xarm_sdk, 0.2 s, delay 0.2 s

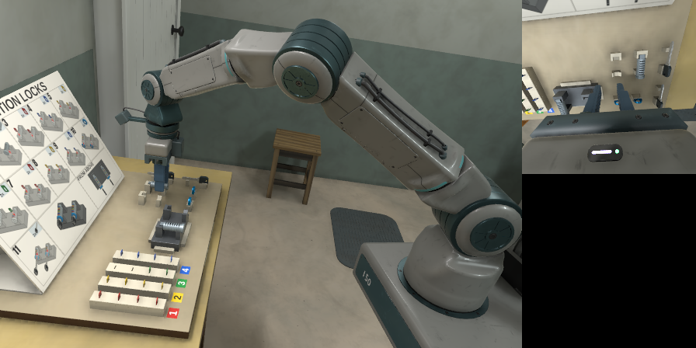R 584 -337 919, -1 0 -100, -21 -98 0, 28. Base. Camera 572 464 1390, -23 -85 -47, -97 19 14
arm.set_servo_cartesian([584.1, -337.5, 918.7, 179.8, 0.3, -12.4])
arm.set_gripper_position(220)
base.move(0.0, 0.0, 0.0)

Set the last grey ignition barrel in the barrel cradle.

arm.set_servo_cartesian([595.3, -408.2, 897.4, 179.7, 0.1, -12.4])
